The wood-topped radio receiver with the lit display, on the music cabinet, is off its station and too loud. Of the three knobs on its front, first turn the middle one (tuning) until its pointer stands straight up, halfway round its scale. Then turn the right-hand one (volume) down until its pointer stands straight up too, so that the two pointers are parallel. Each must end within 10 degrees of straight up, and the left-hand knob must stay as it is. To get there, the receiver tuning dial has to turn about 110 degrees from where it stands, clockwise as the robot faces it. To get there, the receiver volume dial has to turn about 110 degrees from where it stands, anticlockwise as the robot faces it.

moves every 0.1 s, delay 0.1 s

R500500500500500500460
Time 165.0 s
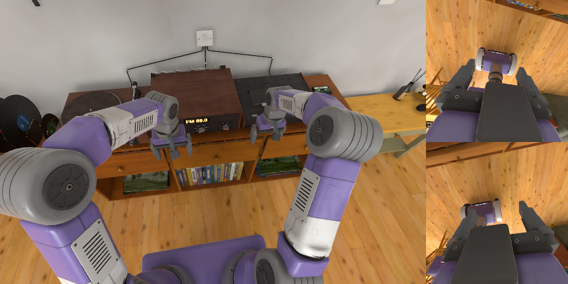C556 R553676374500600500599500516094e561579310 L468656345500600500599500516094e444566281

R498501501502502502460
R494503502505504504460
R489506503508506507460
R484508505510508509460
R480510506512509510467
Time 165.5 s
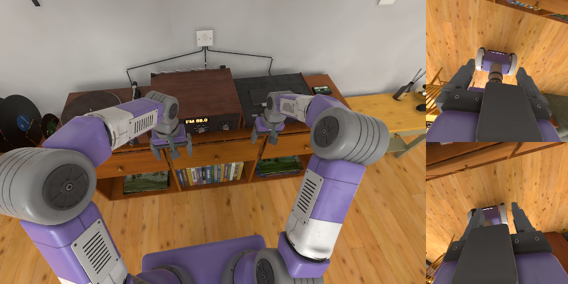C556 R549678376492599509599507509056e562578309 L468656345500600500599500516094e444566281

R476512507512510511500
R474514507512510511500
R474514507512509511500
R474513508512509511500
R475513508512510511500
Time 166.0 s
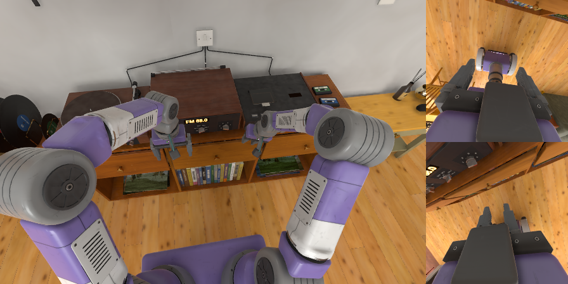C556 R536685379477591534596526495030e564579308 L468656345500600500599500516094e444566281

R475513508512510511500
R475513508513509511500
R476512508513509511500
R476511508512509511500
R475511508512509511500
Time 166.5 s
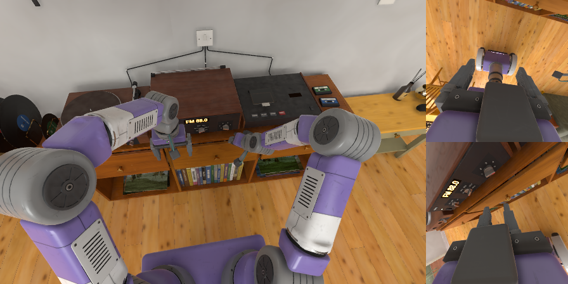C556 R522692384468575558587548487030e566586314 L468656345500600500599500516094e444566281

R475512508512509511500
R476512509512510511500
R477511509512509511500
R477511508513509511500
R477511508513509511500
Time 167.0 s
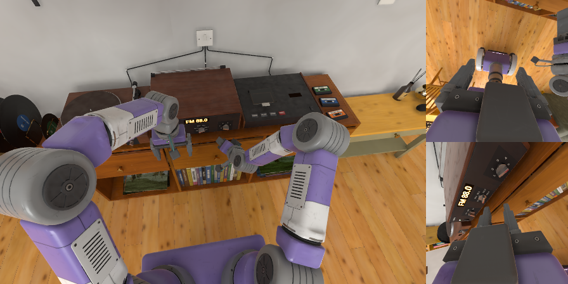C556 R509699388467552578572568485030e565602326 L468656345500600500599500516094e444566281

R477511509512509511500
R478510510512509511500
R478510510513509511500
R478510509512509512500
R480509509512509512500
